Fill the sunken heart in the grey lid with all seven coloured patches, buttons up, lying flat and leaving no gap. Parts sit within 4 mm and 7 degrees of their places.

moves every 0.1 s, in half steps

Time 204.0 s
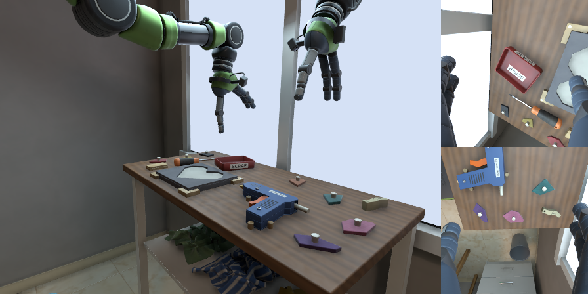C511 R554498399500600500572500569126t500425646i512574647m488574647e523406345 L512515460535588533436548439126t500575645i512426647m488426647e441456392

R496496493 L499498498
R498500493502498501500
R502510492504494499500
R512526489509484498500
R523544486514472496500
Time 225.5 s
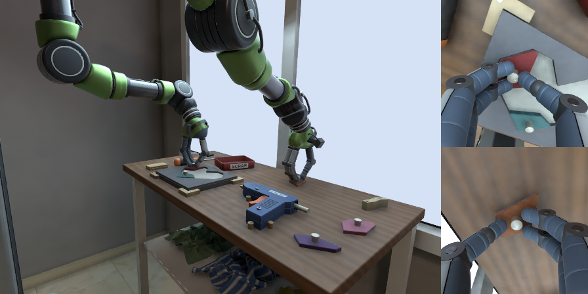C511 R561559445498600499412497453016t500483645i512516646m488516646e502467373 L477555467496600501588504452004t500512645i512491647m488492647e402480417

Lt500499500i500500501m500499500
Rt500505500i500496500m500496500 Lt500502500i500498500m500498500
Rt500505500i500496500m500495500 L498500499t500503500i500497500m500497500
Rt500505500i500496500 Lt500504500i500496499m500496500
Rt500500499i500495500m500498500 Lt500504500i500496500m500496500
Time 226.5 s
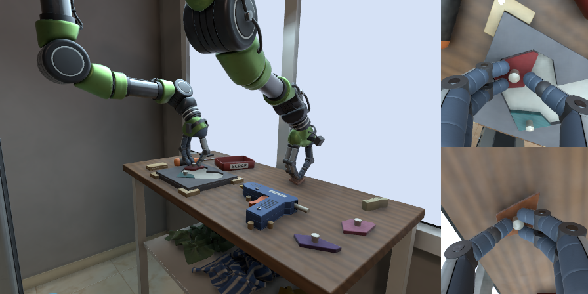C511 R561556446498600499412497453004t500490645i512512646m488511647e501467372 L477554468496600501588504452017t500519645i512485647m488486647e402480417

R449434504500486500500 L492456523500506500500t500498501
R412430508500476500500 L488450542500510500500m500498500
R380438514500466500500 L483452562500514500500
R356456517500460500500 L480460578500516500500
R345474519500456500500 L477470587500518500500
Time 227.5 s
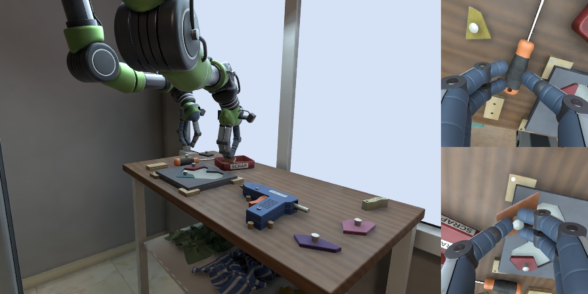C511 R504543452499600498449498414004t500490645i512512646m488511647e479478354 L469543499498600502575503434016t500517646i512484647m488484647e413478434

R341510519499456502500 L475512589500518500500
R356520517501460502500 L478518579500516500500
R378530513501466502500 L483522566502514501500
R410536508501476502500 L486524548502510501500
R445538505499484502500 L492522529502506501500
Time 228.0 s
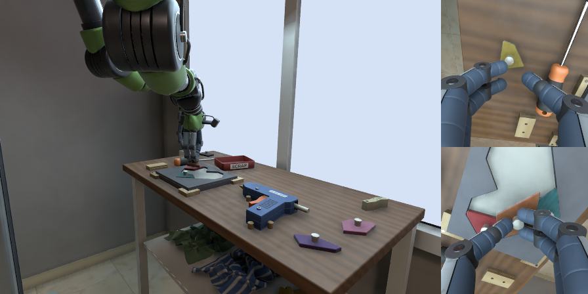C511 R478548455500600497473497404004t500490645i512512646m488511647e474478354 L464548514498600502567502426016t500517646i512484647m488484647e418474448

R471530500 L494516513
hold
hold
R499500498502500501500 L501500498
hold
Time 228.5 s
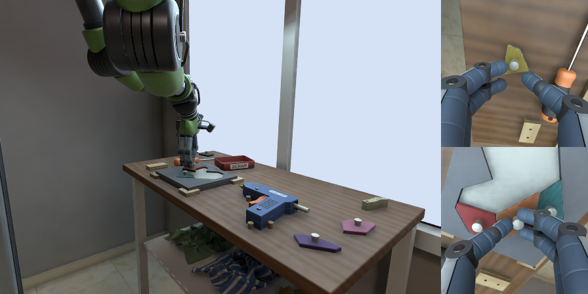C511 R475552455499600497475497403004t500490645i512512646m488511647e474478355 L464550516498600502567503426016t500517646i512484647m488484647e418473451

hold
R502500501500504500500 L501512496500502500500
R502502501499506502500 L502528494
R502504501 L500538494
R501504498 L499538496
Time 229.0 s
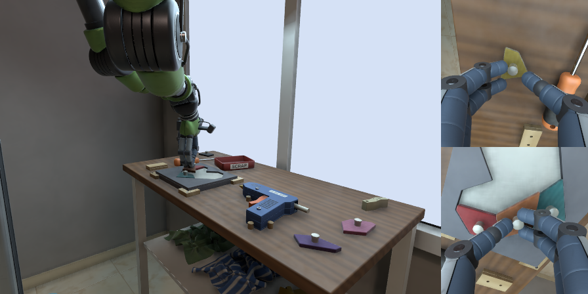C511 R476552455498600497473497404004t500490645i512512646m488511647e474477355 L464555515498600502566503425016t500517646i512484647m488484647e419472452

R501506498 L499532498
R499510498 L499522498
R494512500500502500500 L501512498
R491510502
R489508503500502500500
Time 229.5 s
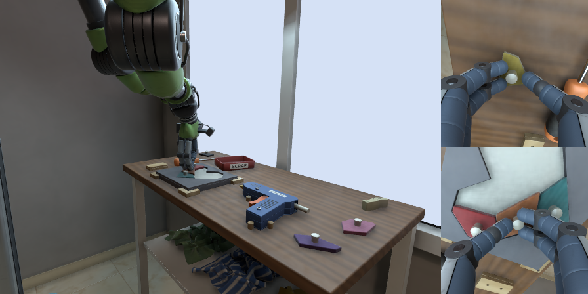C511 R475554456498600497472496404004t500490645i512512646m488511647e474477356 L464559515498600502566503425016t500517646i512484647m488484647e420471454

R491506502
hold
hold
hold
R499500498t500502499 Lt500495500i500504500m500504500
Rt500501500i500499500m500499500 Lt500494500i500505500m500505500
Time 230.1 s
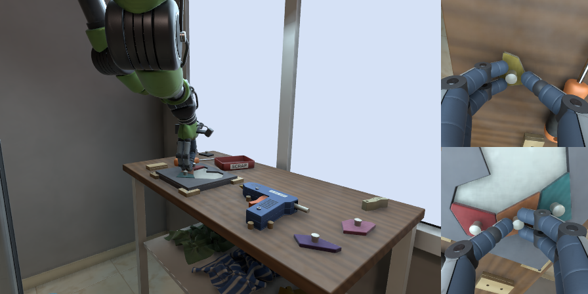C511 R474555456498600497472496404004t500490645i512512646m488511647e473477357 L464559515498600502566503425013t500515646i512485647m488485647e420471454

Rt500499500i500501500m500501500 Lt500499500i500505500m500505500
Rt500498500i500502500m500502500 Li500505500m500501500
Rt500496500i500504500m500504500 Li500505500
Rt500495500i500505500m500505500 Li500506500
Rt500495500 Li500505500
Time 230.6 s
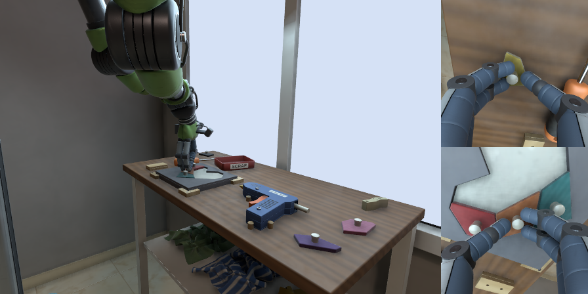C511 R474555456498600497472496404012t500487645i512516647m488516647e473477357 L464559515498600502566503425009t500516646i512493647m488487647e420471454

Rt500496500i500501500m500501500 Lt500496498i500501499m500503499
R501496496t500496501i500499500 L499498496t500495498i500500499
R504482495500504500500 L499490496
R509464490500508500500 L500478494
R525442476501520498500 L504462485500498500500
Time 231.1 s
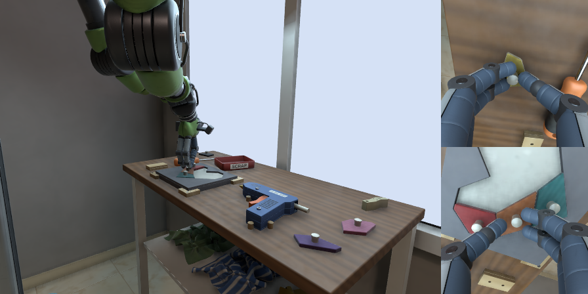C511 R475552455498600497469496405016t500482646i512516647m488516647e473477356 L464557515498600502566503425005t500513645i512493646m488488647e419472453

R545428457501536498500 L510452474500496500500
R570430435501554498500 L514446456500494500500
R590442417501570498500 L520446443500492500500
R603464407501580498500 L524452430500492500500
R609480402501586498500 L528462425500492500500
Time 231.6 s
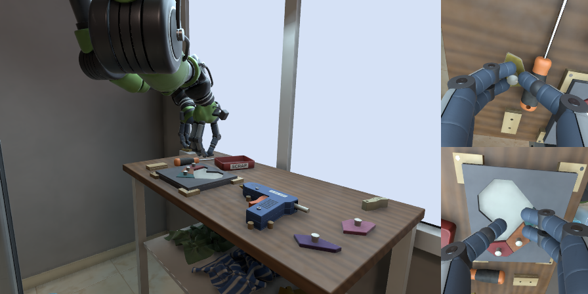C511 R492540441498600498431497428016t500482646i512516647m488516647e475479344 L468546505498600502570503429005t500513645i512493646m488488647e416476443

R611494401499588498500 L529472419500490500500
R613498401499588496500 L529480419500490500500
R613500401499588496500 L530486417500490500500
R613500401499586498500 L530492417501490498500
R612500399499586498500 L530496415499490498500
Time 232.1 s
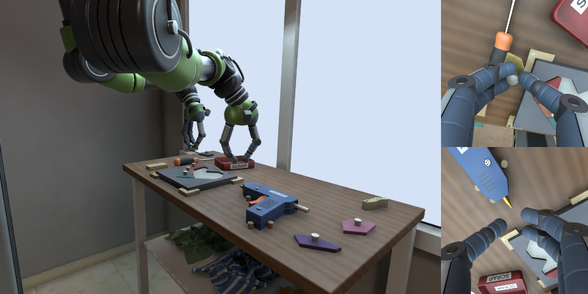C511 R516539421498600500401498484016t500482646i512516647m488516647e475480336 L475543488498600502575503434005t500513645i512493646m488488647e412479430

R612500399499588498500 L530500415498490499500
R611500401499588498500 L530504415500490500500
R613500401499588498500 L530510417500490500500
R613500401501586498500 L527518418501490498500
R613500401500588500500 L528522425499490498500
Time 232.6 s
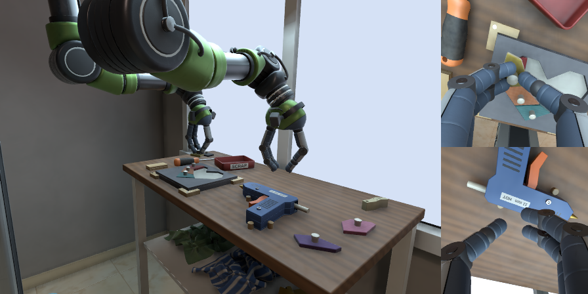C511 R540539400498600502411498546016t500482646i512516647m488516647e476480336 L482545470498600502580503440005t500513645i512493646m488488647e407480421

R611500401500588500500 L522528436498492499500
R611502401498588499500 L516530451500494500500
R611510402498586499500 L509530467500496500500
R608518406498582499500 L505524483
R591532420500570500500 L502514492
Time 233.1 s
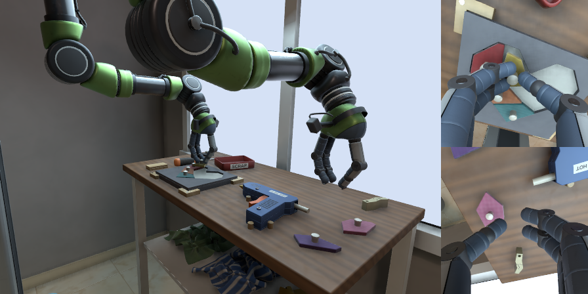C511 R564541381499600503456497590016t500482646i512516647m488516647e486479343 L485551462497600502582503443005t500513645i512493646m488488647e405480419

R570544435500554500500 Li500501500
R543548458500536500500
R524542475498520499500
R510526488 Lm500503499
hold
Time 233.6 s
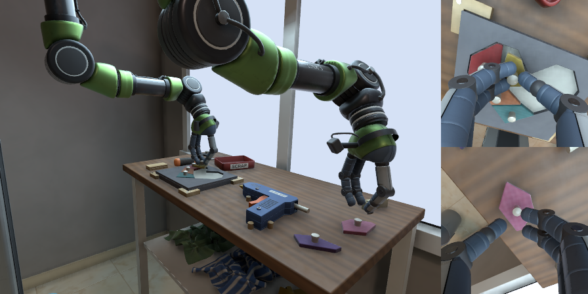C511 R572550374499600502476497597016t500482646i512516647m488516647e495477346 L485552462498600502582503443005t500513645i512494646m488488646e405480419

hold
L498500499
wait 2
R498514501 L498500501501492498500
R497528503 L499500502501486498500
R497538503 L499500504500480500500
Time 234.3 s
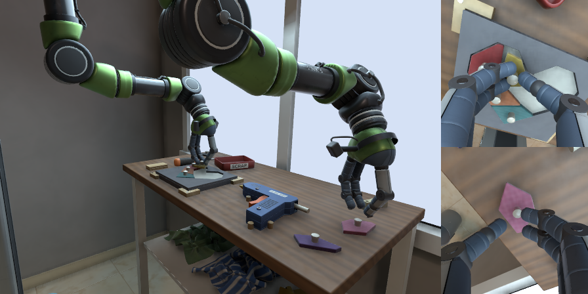C511 R572552374499600502476498597016t500482646i512516647m488516647e496477346 L485552462498600502584502446005t500513645i512494646m488488646e404480419

R497538503 L499502504500480500500
R498530501 L498504501500486500500
R498522499 L498506499
L498508499
L498510499
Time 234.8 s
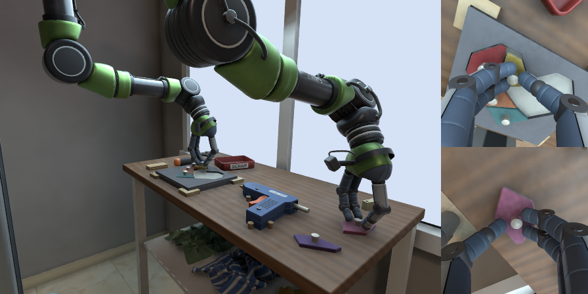C511 R572558374499600502476498597016t500482646i512516647m488516647e498476347 L485553463498600501588503453005t500513645i512494646m488488646e404480418

L498510501
R498500499 L499510504
L498508506
L499506504
Rt500501499 L499504502
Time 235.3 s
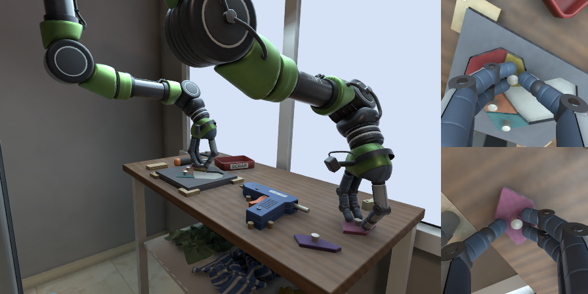C511 R572558374499600502476498597016t500482646i512516647m488516647e498476347 L485555463498600501588503453005t500513645i512494646m488488646e405480419

hold
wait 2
Rt500503500i500496500m500496500 Lt500499500i500501499m500502499
Rt500504501i500495500m500495500 Li500501500m500501500
Ri500495500m500495500 Lt500501500i500499500m500499500
Rt500504500i500495500m500495500 Lt500503500i500497500m500498500
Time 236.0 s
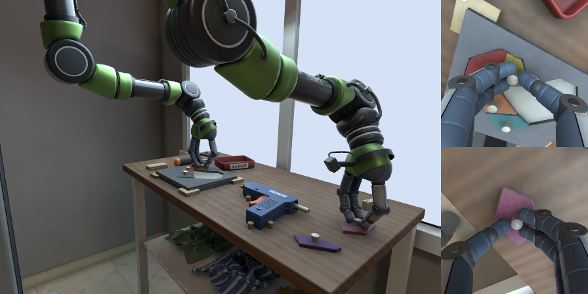C511 R572559374499600502476498597009t500486645i512513647m488512647e498476347 L485555463498600501588502453005t500513645i512494646m488488647e405480419

Rt500506500i500499500m500495500 Lt500504500i500496500m500496500
Rt500501500m500495500 Lt500504500i500496500
Rt500502499i500497499m500498499 Lm500497500
Rt500503498i500494498m500498498 Lt500501500
R496498499 L498496499t500499500m500498500
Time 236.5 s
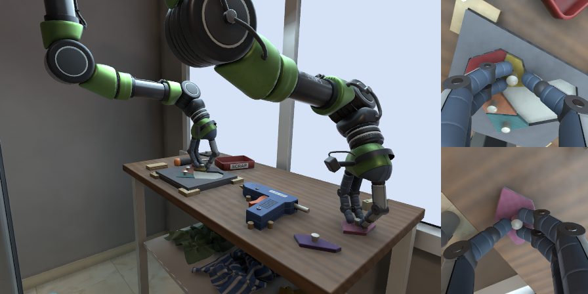C511 R572559374499600502476498597004t500488646i512511647m488509647e498476347 L486555464498600501588503453013t500517645i512489646m488484646e405480419

R496482501502502499500t500504498m500498499 L498486501500498500500m500498500
R490464507504506499500t500504499 L498474508500496500500i500496500m500499500
R473442523510514494500 L498458522500488500500t500500501i500495500m500501500
R453430541517522492500 L497450539500480500500t500501501
R428434565524534488500 L499448562501470498500
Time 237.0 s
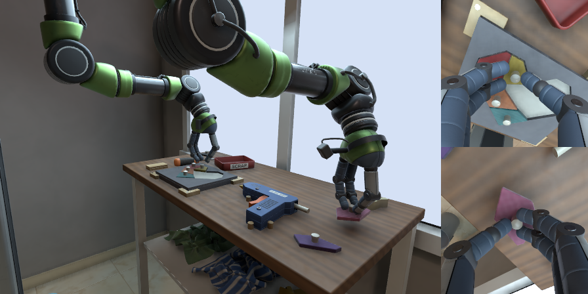C511 R568551378502600507482493598004t500488646i512511647m488509646e492478345 L485550467498600501591503459015t500516645i512485646m488484646e405480419

R408444582532544488500 L498454580501460498500t500501500
R394464595536550491500 L498466595500454500500
R388480601537552494500 L498480601500450500500
R385494605536552498500 L498490601500448500500
R385498605533552501500 L498496601500448500500
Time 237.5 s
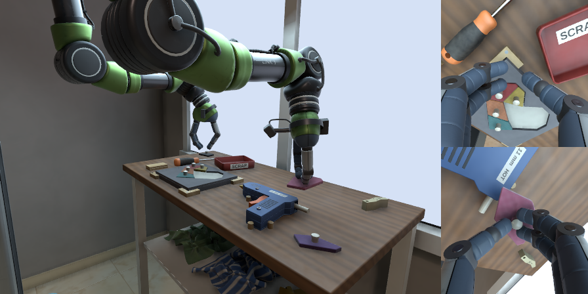C511 R547543397515595528515470594004t500489646i512511647m488509646e480480338 L485543486498600500600502490016t500517645i512484646m488484646e410480425

R385500607529552506500 L498496603502448501500
R387500607524552511500 L498498603502448501500
R386500609518552518500 L498498603502448501500
R386500609511554522500 L498498601500448500500
R387500612499554527500 L498498601500450500500
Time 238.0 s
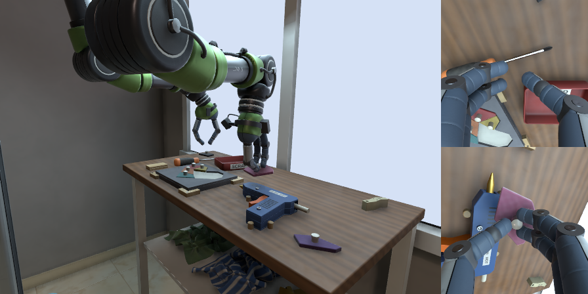C511 R523543420521591535551459576004t500489646i512511647m488509646e478480339 L484543508498600499596502529016t500517645i512484646m488484646e417477435

R387502612487552532500 L498502601502450501500
R392506611478552535500 L498508601502450501500
R398514604469550535500 L499514598502452501500
R412524590466544532500 L499520583502458501500
R430530572470536527500 L498524566502466501500
